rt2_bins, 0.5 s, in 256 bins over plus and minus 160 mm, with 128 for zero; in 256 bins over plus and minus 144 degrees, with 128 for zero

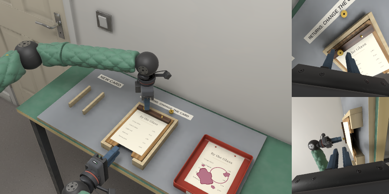R 656 -70 94, 94 34 -4, -4 -1 -100, 13. L 889 57 95, 0 0 -100, -54 -84 0, 34. Base. Camera 331 -679 1026, 43 57 -69, 80 -60 0

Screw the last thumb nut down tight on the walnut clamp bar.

0 128 128 128 128 128 128 224 143 121 128 128 128 175 177 128 128 128
